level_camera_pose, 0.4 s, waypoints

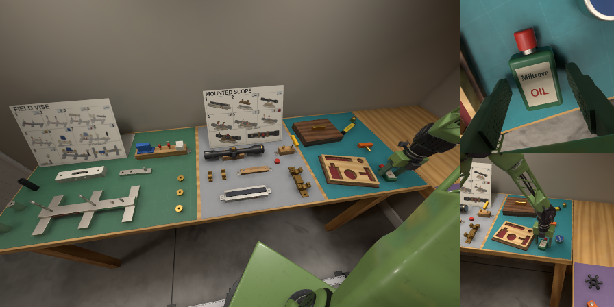R 762 663 440, 0 100 0, 100 0 -1, 66. Base. Camera 680, 0 76 65, 100 0 0
R690666360500600500600500499066 B500500500

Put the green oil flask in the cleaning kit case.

R690666360500600500600500499034
